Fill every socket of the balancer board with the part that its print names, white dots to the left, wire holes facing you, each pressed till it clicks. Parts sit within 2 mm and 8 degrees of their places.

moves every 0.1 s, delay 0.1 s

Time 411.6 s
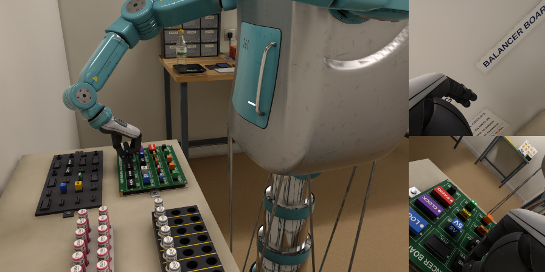C523 R447610463500600500597500524000t515540624i519549625m507544566e458518495 L428495410499600500597501526096t515512623i521394624m504394625e487485366

R488486499500525500500t500490500i497516501m500500506
R483490499500536500500t501489500i498514500m499500506
R480495499500542500500t500491501m499500504
R480497499499544500500
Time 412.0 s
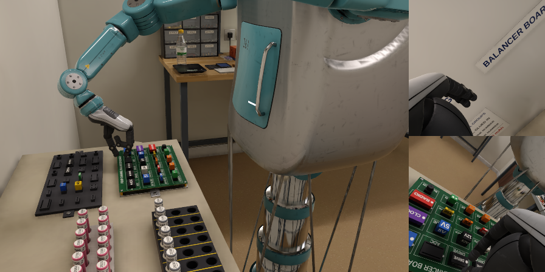C523 R440604462500600501597501475007t515531624i516563625m506544573e458516502 L428495410499600500597501526096t515512623i521394624m504394625e487485365

R479498498499545500500
R479498498499545500500m500500501e505498523
R479500499500545500500e506496523
R480500499500544500500e507495524
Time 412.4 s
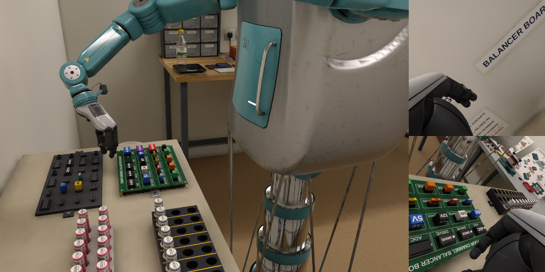C523 R432604462500600500566500425010t515529625i516564625m506544574e460516510 L428495410499600500597501526096t515512623i521394624m504394625e487485365

R481501498499543500500e507495523
R480501498499543500500
R479502499500543500500
R479502498500544500500
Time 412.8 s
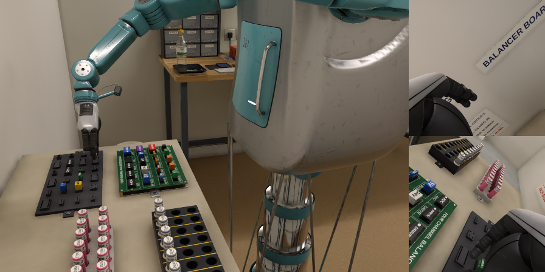C523 R424604461500600500507500400010t515529625i516564625m506544575e463514519 L428495410499600500597501526096t515512623i521394624m504394625e487485365

R481502498500542500500
R486502498500530501500
R492501499500517501500
R495501499500511500500
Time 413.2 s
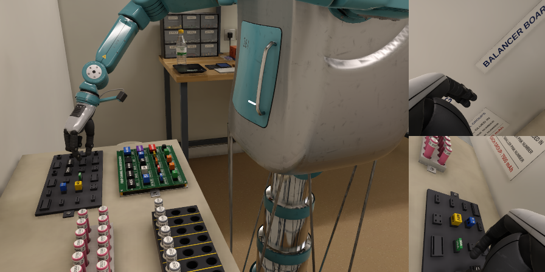C523 R417605460500600500456500410010t515529625i516564625m506544575e462507519 L428495410499600500597501526096t515512623i521394624m504394625e487485365

R495501500500510500500
R495501499500510500500
R496501499500510500500
R496501499500509500500
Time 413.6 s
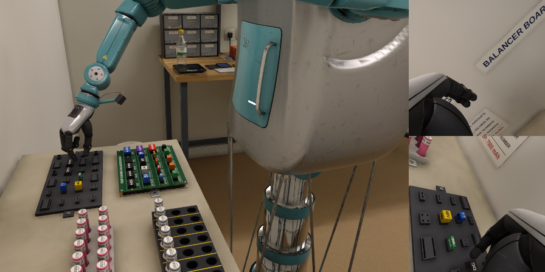C523 R415605460501600500443500418010t515529625i516564625m506544575e460504515 L428495410499600500597501526096t515512623i521394624m504394625e487485365

R495501499500509501500
R494500499500510501500
R492502500500515500500e499501496
R490504500500521500500e499504495
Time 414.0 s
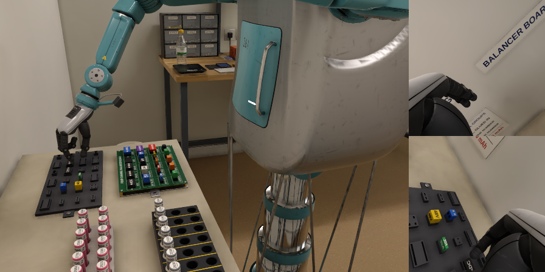C523 R412605460500600499431499427010t515529625i516564625m506544575e458501511 L428495410499600500597501526096t515512623i521394624m504394625e487485365

R489506501501527499500e498507492
R489507500501528499500e499511493
R487510498500529500500e500519493
R488514499500525500500e502525494
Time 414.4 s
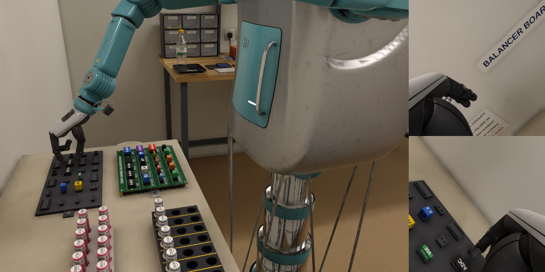C523 R407608460500600500409500458010t515529625i516564625m506544575e458504508 L428495410499600500597501526096t515512623i521394624m504394625e487485365

R494517500500514500500e504526498
R498516500e505522501
R500512500e504516502
R500507500e503509502
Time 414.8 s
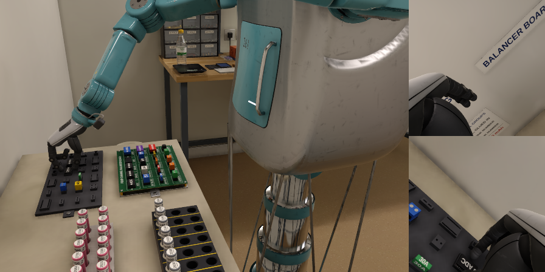C523 R405615459501600500403501475010t515529625i516564625m506544575e459514507 L428495410499600500597501526096t515512623i521394624m504394625e487485365

hold
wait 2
Rt501506500i500497501
Re501504502
R499502500t500507500i500495500
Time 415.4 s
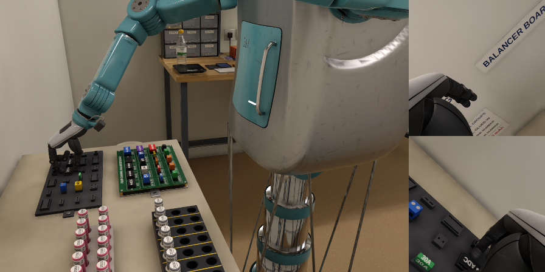C523 R405616459500600500403500475010t515529625i516564625m506544575e460516507 L428495410499600500597501526096t515512623i521394624m504394625e487485365

Rt500503499i500497499
Rt501507498i501494498m500500499
Rt501509497i501493498m500500497
hold
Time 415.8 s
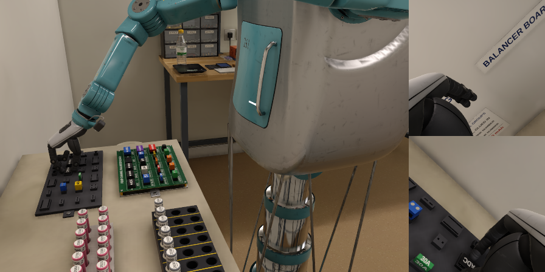C523 R405616459500600500403500475006t515531625i516561626m506544575e460517508 L428495410499600500597501526096t515512623i521394624m504394625e487485365

Rm500500497
Rm500500497
Rm500500497
R500501500
